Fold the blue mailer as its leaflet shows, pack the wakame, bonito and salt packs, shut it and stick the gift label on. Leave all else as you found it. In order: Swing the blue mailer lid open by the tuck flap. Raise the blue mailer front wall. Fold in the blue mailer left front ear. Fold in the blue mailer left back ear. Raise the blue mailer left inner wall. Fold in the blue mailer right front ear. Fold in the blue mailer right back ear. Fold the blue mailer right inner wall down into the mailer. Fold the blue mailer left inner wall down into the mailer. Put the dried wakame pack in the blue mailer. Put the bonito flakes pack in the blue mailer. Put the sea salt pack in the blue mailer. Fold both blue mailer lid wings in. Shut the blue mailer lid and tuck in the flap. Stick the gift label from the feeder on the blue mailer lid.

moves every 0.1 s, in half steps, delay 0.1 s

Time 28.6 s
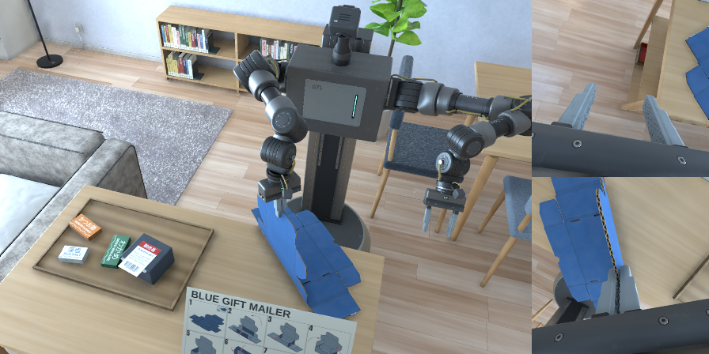C544 R512746461507599489414500449002e493672534 L631768464485582444404500526060e698698522

R534500475499426501500
R537502478500428500500
R533502482500440500500e544534482
R524502488500456500500e544548480
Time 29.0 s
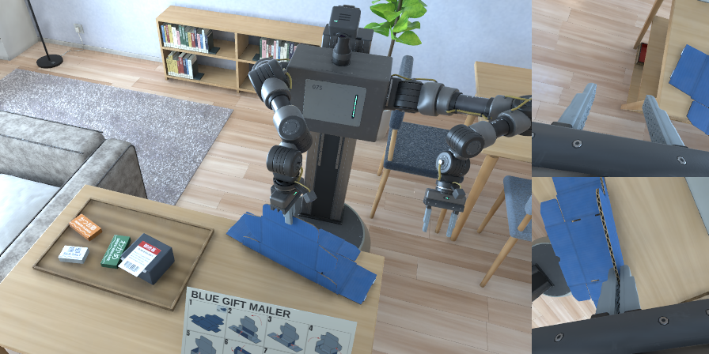C544 R519746455512599494453500412002e503677530 L631768464485582444404500526060e698698522

R511500495500476500500e533538485
R506502500e516520493
Re501502499
hold
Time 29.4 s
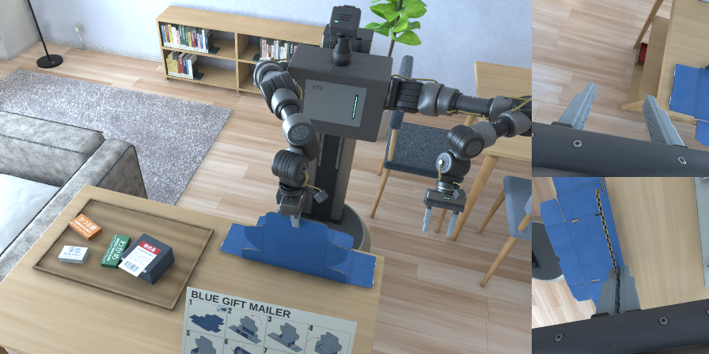C544 R522747453513599497472500404002e509684528 L632769464485582444404500526060e698698522

hold
R499502499500500500524
R497502500499500499540e499504499
R493490501497500494540
